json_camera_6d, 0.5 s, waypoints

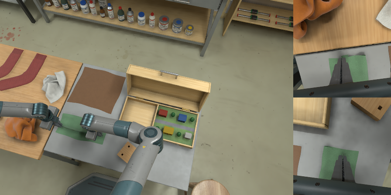R -286 223 1260, 0 40 92, -25 89 -39, 2. L -541 171 1284, 0 40 92, 25 -89 39, 2. Base. Camera 1265, 0 -40 -92
{"right": {"position": [-0.286, 0.223, 1.260], "rotation": [0.969, 0.227, -0.099, -0.247, 0.888, -0.388], "gripper": 0.002}, "left": {"position": [-0.541, 0.171, 1.284], "rotation": [-0.969, -0.228, 0.099, 0.248, -0.889, 0.386], "gripper": 0.002}, "base": [0.000, 0.000, 0.000]}

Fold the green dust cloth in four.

{"right": {"position": [-0.284, 0.210, 1.247], "rotation": [0.969, 0.227, -0.099, -0.248, 0.888, -0.388], "gripper": 0.005}, "left": {"position": [-0.539, 0.156, 1.272], "rotation": [-0.969, -0.228, 0.098, 0.249, -0.889, 0.385], "gripper": 0.001}, "base": [0.000, 0.000, 0.000]}
